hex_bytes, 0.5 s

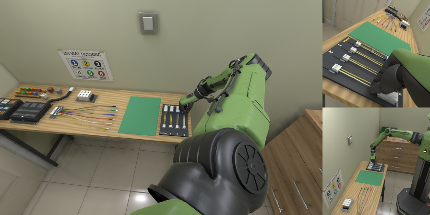R 139 631 521, -4 99 -15, -99 -3 11, 0, tips 15 39 126, 17 49 125, 6 44 69, -10 41 62. Head -55 48. Camera 1459, 0 74 67, 100 0 0

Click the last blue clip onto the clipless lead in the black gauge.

7A180A7EB80F78B824FFF8008008008008008008008008008007F280D800800
